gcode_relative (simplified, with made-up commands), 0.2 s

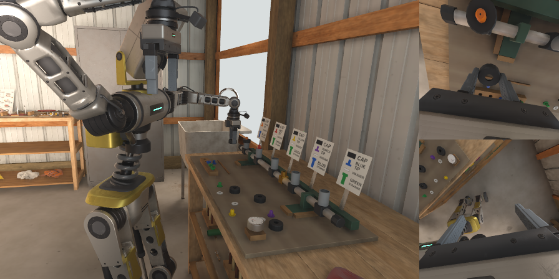R 256 -312 467, 0 0 -100, 0 -100 0, 110. L 308 590 139, 0 0 -100, 42 -91 0, 45. Base. Camera 482 -897 499, -19 95 -23, 98 21 2

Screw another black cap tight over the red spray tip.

T2 G91 G1 X28.8 Y-18.3 Z28.7 A0.0 B0.0 C0.0 S35.9
